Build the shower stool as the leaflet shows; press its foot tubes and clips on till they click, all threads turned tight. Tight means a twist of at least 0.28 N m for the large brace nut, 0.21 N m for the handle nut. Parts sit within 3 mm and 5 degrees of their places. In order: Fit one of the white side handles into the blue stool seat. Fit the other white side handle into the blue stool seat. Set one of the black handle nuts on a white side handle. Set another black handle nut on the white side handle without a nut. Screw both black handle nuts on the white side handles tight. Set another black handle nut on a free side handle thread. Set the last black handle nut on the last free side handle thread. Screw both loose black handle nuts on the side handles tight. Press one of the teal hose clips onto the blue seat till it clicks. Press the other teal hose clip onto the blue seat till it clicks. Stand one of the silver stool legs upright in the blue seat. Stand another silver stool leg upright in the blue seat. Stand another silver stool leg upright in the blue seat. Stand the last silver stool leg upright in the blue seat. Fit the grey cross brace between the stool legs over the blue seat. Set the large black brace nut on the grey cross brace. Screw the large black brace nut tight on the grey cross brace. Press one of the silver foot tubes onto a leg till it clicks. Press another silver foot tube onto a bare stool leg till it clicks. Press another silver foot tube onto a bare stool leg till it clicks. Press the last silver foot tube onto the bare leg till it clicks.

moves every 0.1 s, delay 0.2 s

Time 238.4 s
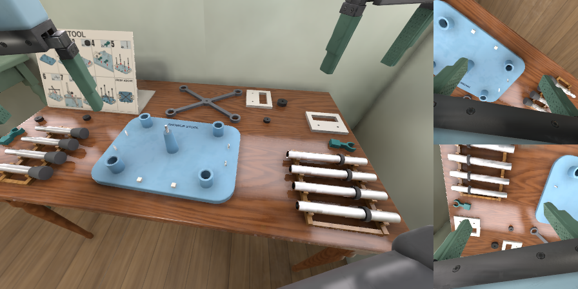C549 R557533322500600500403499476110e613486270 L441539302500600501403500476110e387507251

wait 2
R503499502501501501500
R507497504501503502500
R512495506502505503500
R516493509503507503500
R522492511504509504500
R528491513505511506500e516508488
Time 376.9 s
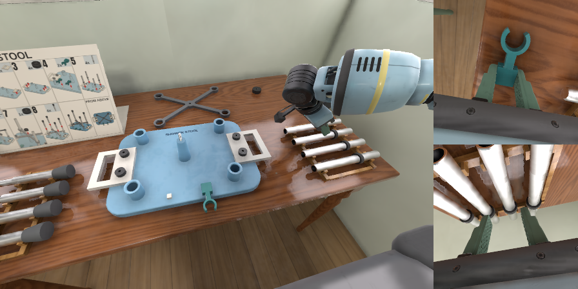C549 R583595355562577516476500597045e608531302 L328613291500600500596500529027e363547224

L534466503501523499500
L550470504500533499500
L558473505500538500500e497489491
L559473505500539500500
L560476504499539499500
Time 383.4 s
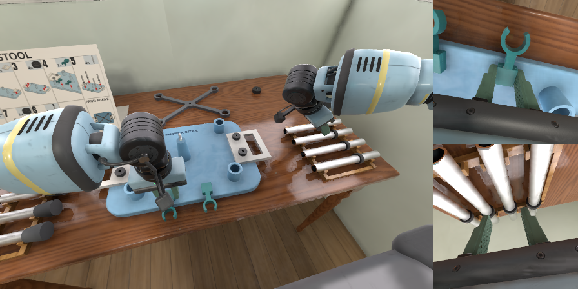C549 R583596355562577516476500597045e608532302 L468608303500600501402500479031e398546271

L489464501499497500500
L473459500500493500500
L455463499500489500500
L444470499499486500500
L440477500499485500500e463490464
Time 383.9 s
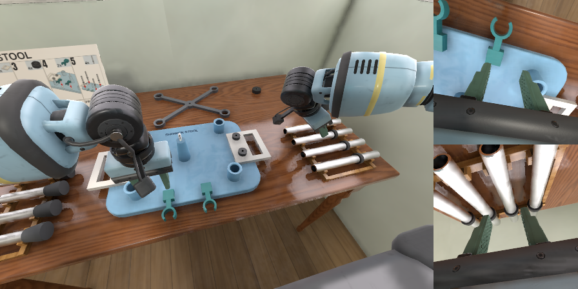C549 R582596355562577516476500597045e607532302 L457592302500600501405500470045e390539265

L438488500499485500500e465495462
L436497499500485500500e469498461
L435504499500485500500
L437507499500485500500
L447510499499487500500
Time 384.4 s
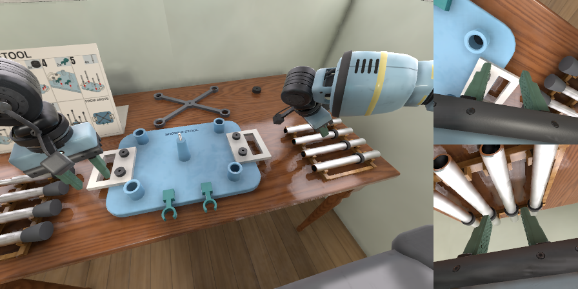C549 R582596355562577516476500597045e608532302 L423586302501600500417501445045e372537244

L459508500500490501500
L478504500500494501500
L493501500
hold
hold
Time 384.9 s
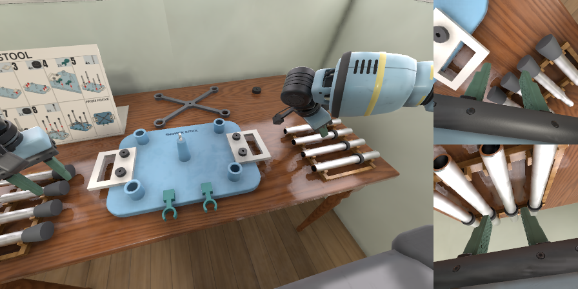C549 R582596355562577516476500597045e608532302 L405589301500600500426500432045e367539235

hold
hold
R498511502
R496521503500499500500
R497526503
R499524502
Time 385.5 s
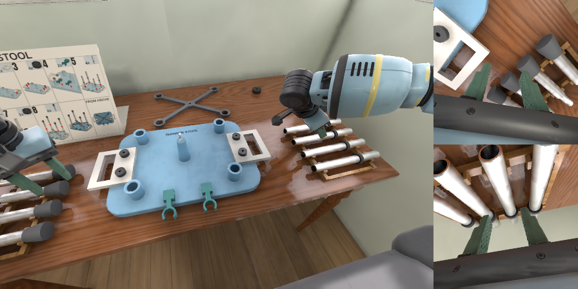C549 R582601355562577516475500597045e606534303 L405589301500600500426500432045e367539235

R500521501
R500517500
R500510500
hold
hold
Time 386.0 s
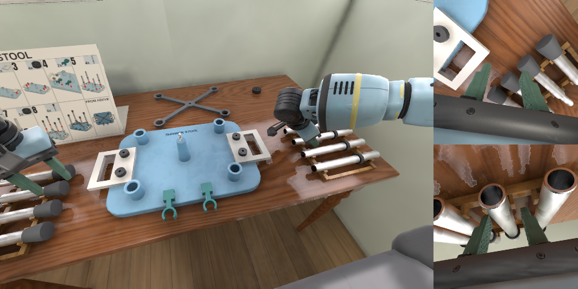C549 R581611356562577516475500597045e604539304 L406589301500600500426500432045e367539235

R500500500500500500460
R500500500500500500460
R500500500500500500461
hold
hold
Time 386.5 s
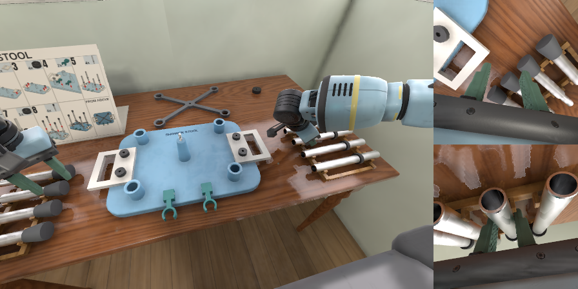C549 R581611356562577516475500597025e604539305 L406589301500600500426500432045e367539235

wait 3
R496482500499497500500e502488498
R490464500496492501500e501479498
R476457501489481501500e497475499
R464461500483470500500
R457464500482464499500
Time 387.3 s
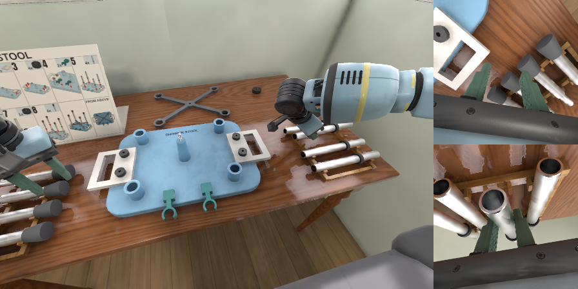C549 R576599356559579519461507592024e604532304 L405589301500600500426500432045e367539235

R456466500482462498500
R456467501483461497500e484480503
R456468501485461497500e483478502
R456470500486461496500e483482502
R456473500487460495500e482484502
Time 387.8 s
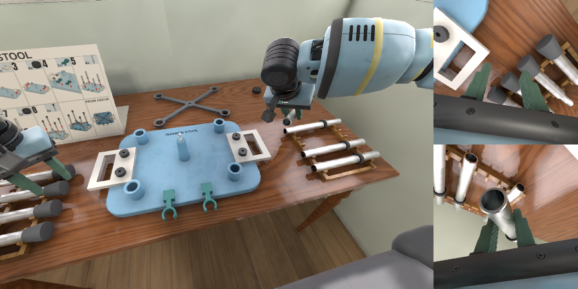C549 R553581356544585530413531539024e597521305 L406589301500600500426500432045e367539235

R456477501489459494500e482486502
R456478501490459493500e480488503
R457483500492460492500e479490503
R456486500493459491500e479492503
R456489500495459491500e479494503
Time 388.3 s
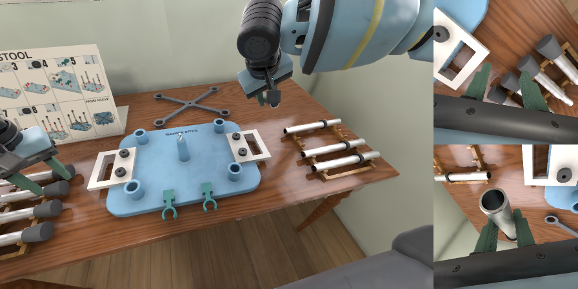C548 R530569356527587540417542464024e587514307 L405589301500600500426500432045e367539235

R456491500496459490500e478495503
R456495500498459489500e479498503
R455497500499459489500e478499503
R456498500500459488500e478498502
R456497500502459487500e477497501
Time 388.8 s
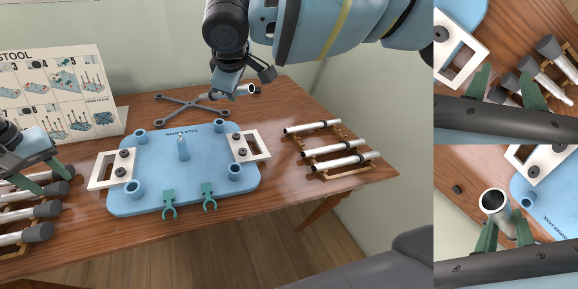C549 R506565355510587549474549417024e575512308 L406589301500600500426500432045e367539235

R456497500504460487500
R456496500505460487500
R456494500507461486500
R456492499508461485500e475497498
R456491499510462485500e477497497
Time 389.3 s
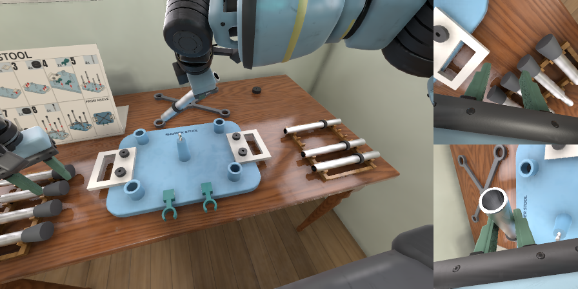C549 R482563355491583555548552430024e562512309 L406589301500600500426500432045e367539235

R456490499511462485500e475498497
R456490499512463484500e475499496
R456488500514463484500e475498495
R456487499516464483500
R456486499517465483500
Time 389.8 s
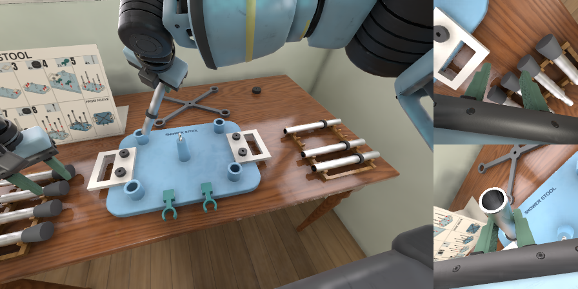C549 R458558355473575560591540491024e549511306 L406589301500600500426500432045e367539235

R456486499518466483500
R458489499519468484500
R468500499516475487500
R479510499510483491500
R490509500505492496500
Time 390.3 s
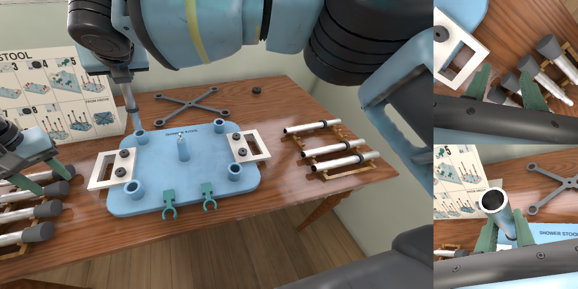C549 R436553354457566562585506552024e535513303 L406590301500600500426500432045e367539235

R497504500502497499500e498499499
hold
hold
hold
R499502499499501500500
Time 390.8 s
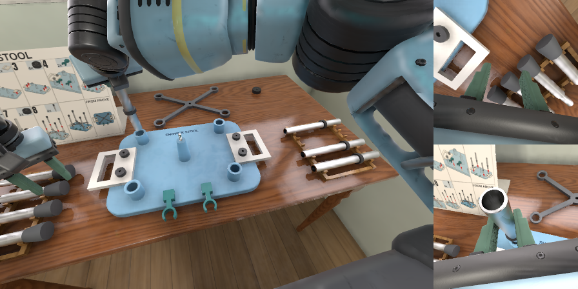C549 R434555354455564562581500559024e534514303 L405590301500600500426500432045e367539235

R498504498499500499500
R498505498499500499500
R499505499
R500506499
R500506500
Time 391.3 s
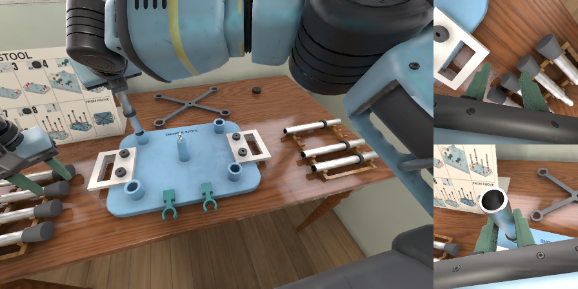C549 R433557353456565561581500559024e533515303 L405590301500600500426500432045e367539235

R500506500
R500505500
R500505500
R500505500
R500507500
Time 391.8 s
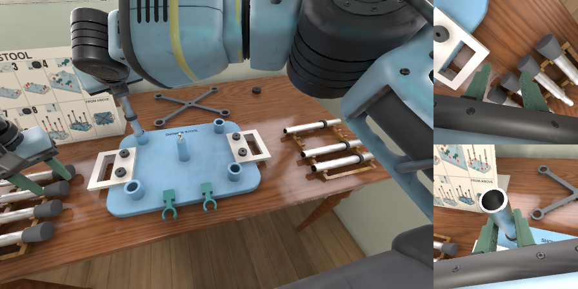C549 R433560353456565561581500559024e532516303 L405590301500600500426500432045e367539235

R500506500
R500506500
R500505499
R500505499
R500505500
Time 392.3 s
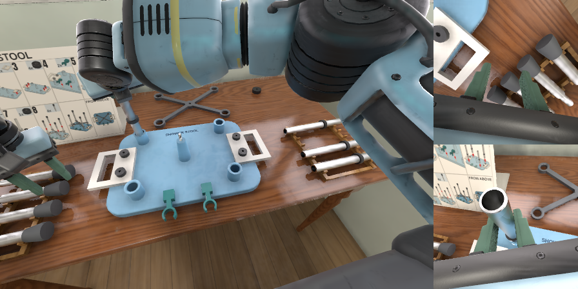C549 R433564353456565561581500559024e532518304 L405590301500600500426500432045e367539235

R500506500
R500506500499500500500
R500506499
R500506499
R500506499
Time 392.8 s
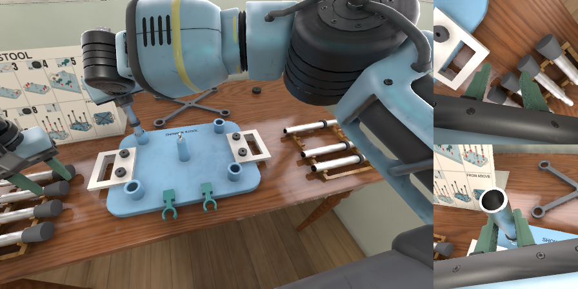C549 R433567353456566561581500558024e532519304 L405590301500600500426500432045e367539235

R500506499
R500506499
R500505499
hold
hold
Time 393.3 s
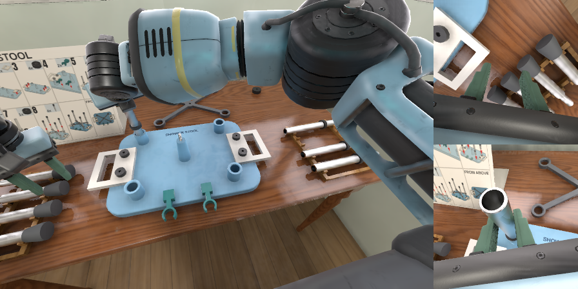C549 R433569353456565562581500558024e532521304 L405590301500600500426500432045e367539235

R500500500500500500500
hold
hold
hold
R500500500500500500528
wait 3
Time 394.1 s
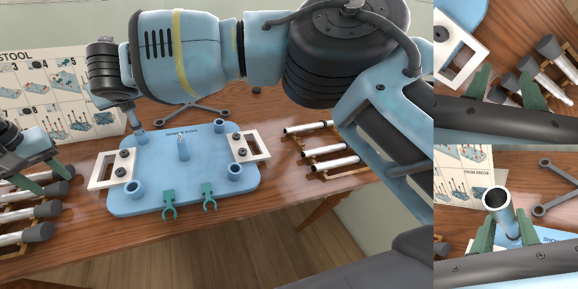C549 R433569353456565562581500559047e532521304 L405590301500600500426500432045e367539235

R502496498
R507484490499500500500
R516474484497503502500
R529474485492512507500 L500500499
R538483491486521511500
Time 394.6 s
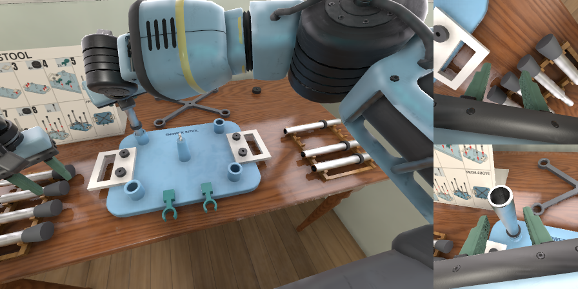C549 R437563349456566561582501557052e536516305 L406590301500600500426500432045e367539235

R541496499483528514500e526492505
R541508505482532516500e523499506
R540512507483534516500e522503506
R540512507484535516500
R540511507485536516500
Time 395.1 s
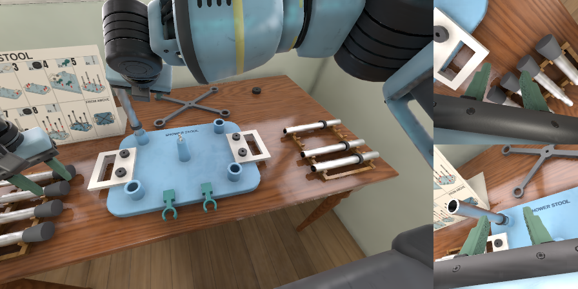C549 R458562349470574560594534506052e551513308 L405590301500600500426500432045e367539235

R541511507487537516500
R541511507489537515500e521504503
R540510507490537515500e520503502
R540510506491538514500e520505502
R541510506492539514497e520506502
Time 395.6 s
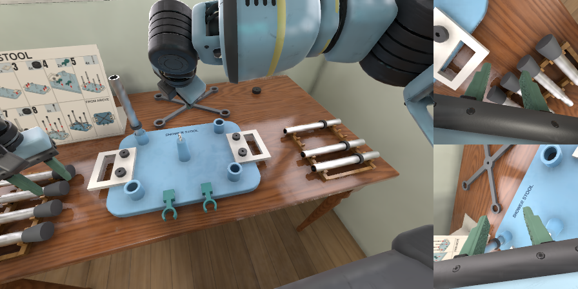C549 R479567353487582556562551440052e562516310 L405590301500600500426500432045e367539235

R541511507494539513497e518507502
R541511507496539513500e519506501
R540510506498539512500e520506500
R540509506499539512500e518506500
R541510506500540511500e516507500
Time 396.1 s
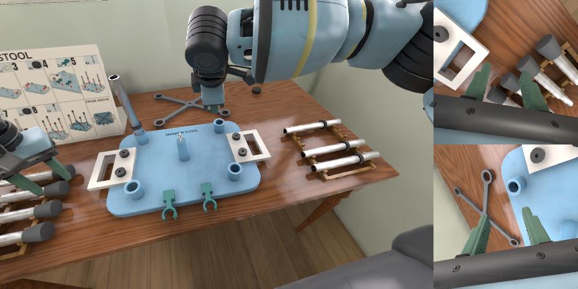C549 R501573357505586550493550414049e573519311 L405590301500600500426500432045e367539235

R541510506501540510500e517506499
R541510506503540510500e516506499
R540508506505540510497
R540510506506540509500
R540509506507540508500
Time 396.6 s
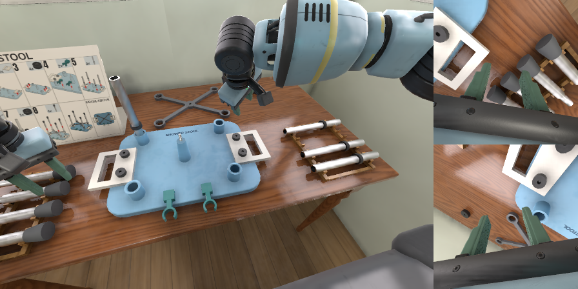C549 R523578360523588542428544446049e583524310 L405590301500600500426500432045e367539235

R540508506508540507500e513507498
R541509506510540506500e512506498
R541509506511540505500e512506498
R540509505512539504500e512506497
R540508506514539504500
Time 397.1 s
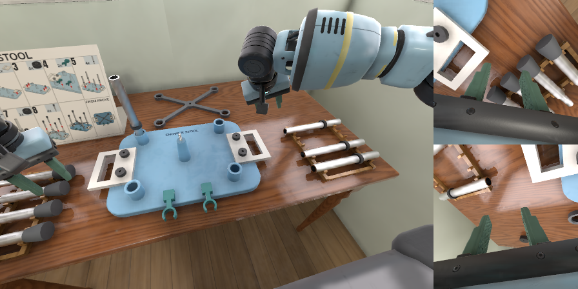C549 R545583364540586532408536517046e590527309 L405590301500600500426500432045e367539235

R540508506516538503500
R540508506516538502500
R540509505517538501500
R539509505519537500500e508509498
R536513505518532499500e507509498
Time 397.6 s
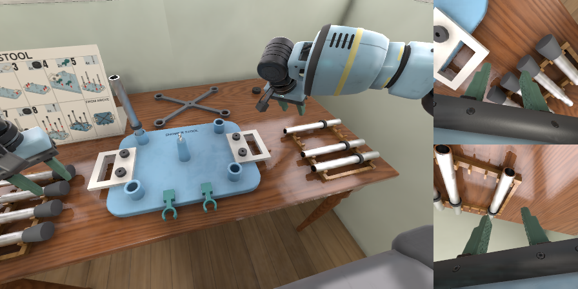C549 R566587367555581521444517581046e596533308 L405590301500600500426500432045e367539235

R525522504513522499500e504511499
R513527502507511499500e500513501
R504517501502504499500e498508501
R500505500
hold
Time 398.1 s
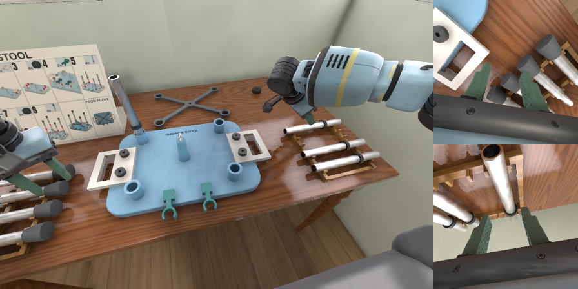C549 R577597369563576515476500597046e597538308 L405590301500600500426500432045e367539235

hold
R500511501500499501500 Le499505500
R501521503
R502525502500499500500
R500520502
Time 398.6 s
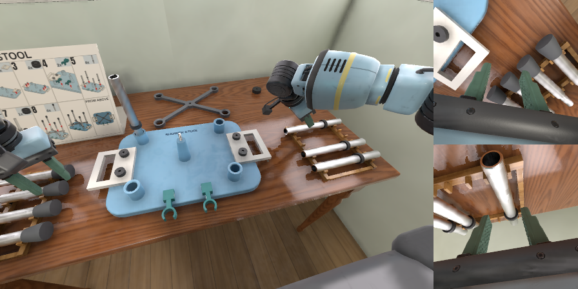C549 R578600368562577515475501597046e597540308 L406588301500600499426500432045e367539235

R500520500
R500517500
R500510500
R500503500
hold
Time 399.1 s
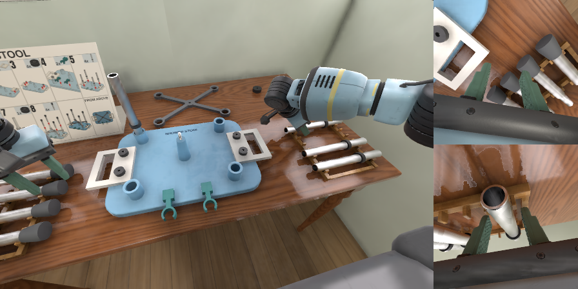C549 R578609369562577516475500597046e596544308 L406588301500600500426500432045e367539235

R500500500500500500460
R500500500500500500460
R500500500500500500460
hold
hold
hold
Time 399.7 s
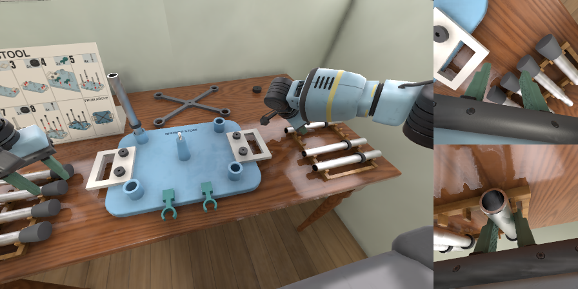C549 R578609369562577516475500597024e596544308 L406588301500600500426500432045e367539235

R498482500499498500500e502488499
R495464500497494499500e502478499
R486454500490483497500
R477455499483471495500
R472454500480466493500
R472456500480465492500
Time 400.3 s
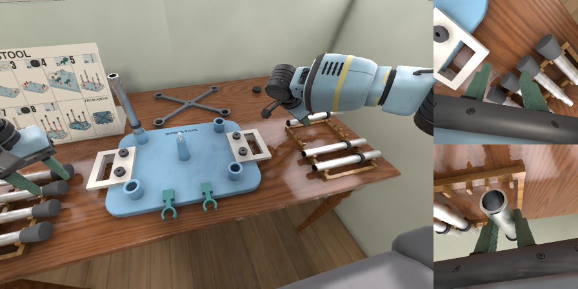C549 R573595369561577520458510590024e596535308 L405588301500600500426500432045e367539235

R471459500481465491500e488474499
R472462499481465490500e487473499
R472467499481465489500
R472472500482465488500
R471477500483465487500
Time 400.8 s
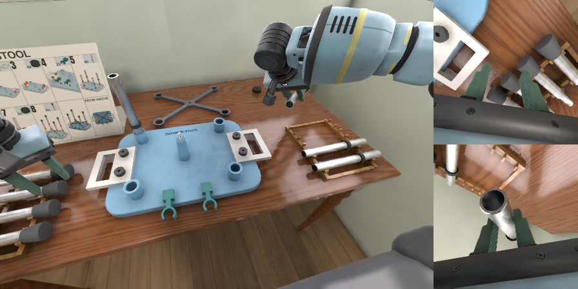C549 R558573368556577531418545537024e590522308 L406588301500600500426500432045e367539235

R472482500483465486500
R472487500483465485500e485488500
R472492500484466485500e484488500
R471495500485466484500e484490500
R471497499485466483500e485493500
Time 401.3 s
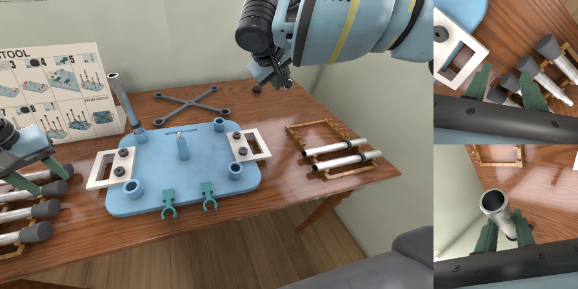C549 R543563368551575543432565467024e582515308 L406588301500600500426500432045e367539235

R471497499485466482500e483493500
R472495500486466481500e483491499
R472492500487466480500
R472491500487467479500
R471490500487467479500
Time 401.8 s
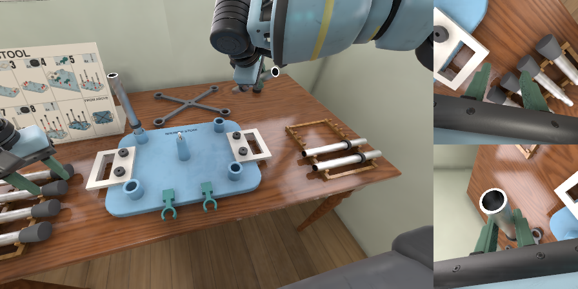C549 R528561368544572554491563423024e573511308 L406588301500600500426500432045e367539235

R471488499488467478500
R471486499489467477500
R472485499490468476500e481487494
R472484499490469475500e480487493
R472486499491470476500e481490494
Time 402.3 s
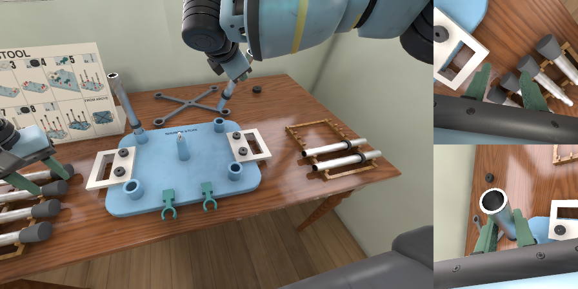C549 R513555367537568563560534428024e563506306 L406588301500600500426500432045e367539235

R479498500493477481500
R487510500496485487500e492507503
R494511500498492494500
hold
R500499500500500500500
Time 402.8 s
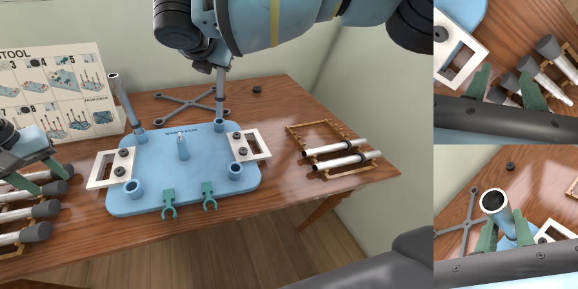C549 R502554367532564570591501458024e557506305 L406588301500600500426500432045e367539235

hold
hold
hold
R500502501
R500504503
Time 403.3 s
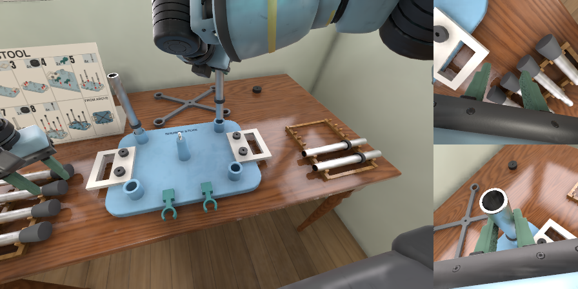C549 R501554367531564570591500459024e557506305 L406588301500600500426500432045e367539235

R500505504
R500504504
R500504502
R500505500
R500506500
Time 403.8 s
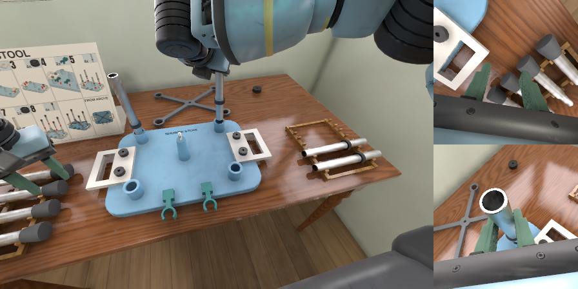C549 R501556369531564570591500459024e557507306 L406588301500600500426500432045e367539235

R500506500499500499500
R500506500
R500506500500500500500
R500506500
R501506501
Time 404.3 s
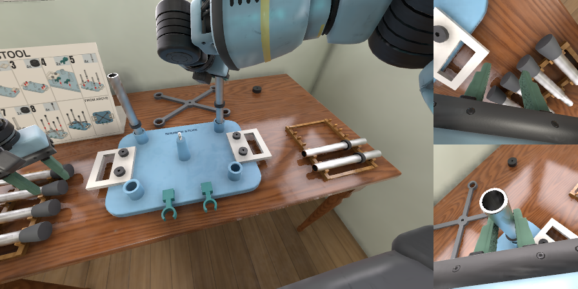C549 R501559368531565569591500459024e556509307 L406588301500600500426500432045e367539235

R500505500
R500505500
R500506500
R500506500
R500506500
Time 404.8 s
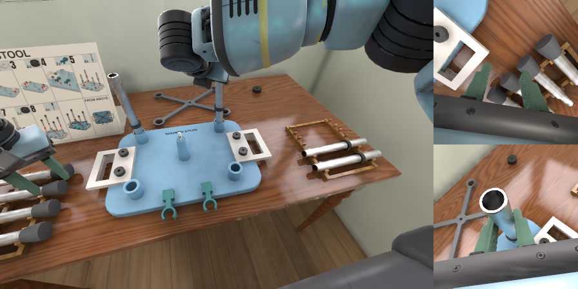C549 R501562368531565569591500459024e556510307 L406588301500600500426500432045e367539235

R500505500
R500506500
R500506501
R500506501
R500505500
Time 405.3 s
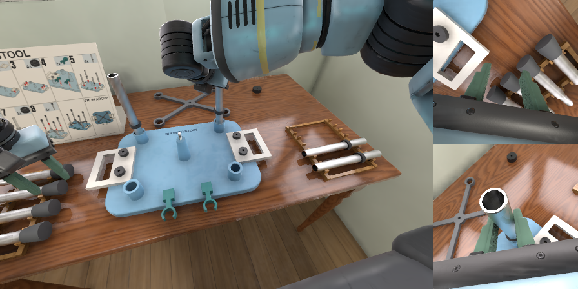C549 R501566368531565569591500459024e556512308 L406588301500600500426500432045e367539235

R500505500
R500505500
R500505500
R500504500
hold
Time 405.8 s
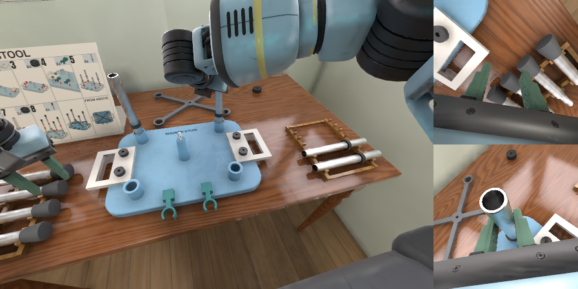C549 R501568368531565570591500459024e556513309 L406588301500600500426500432045e367539235

hold
R500500501500500500500
hold
hold
R500500500
R500500500500500500528
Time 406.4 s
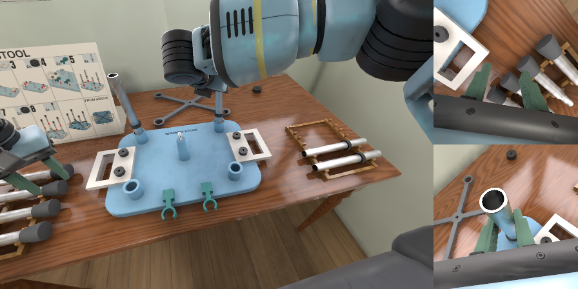C549 R501568368532565569591500459024e556513308 L406588301500600500426500432045e367539235

hold
hold
hold
hold
R497492493
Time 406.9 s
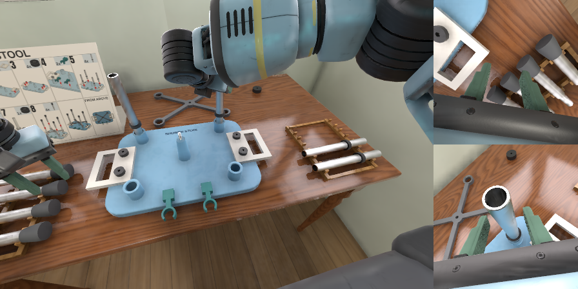C549 R501568369532565569591500459052e556513308 L406588301500600500426500432045e367539235

R493480484
R497475475502507506500
R505478468505516513500
R516490468507523519500e515490497
R524503472508528523500
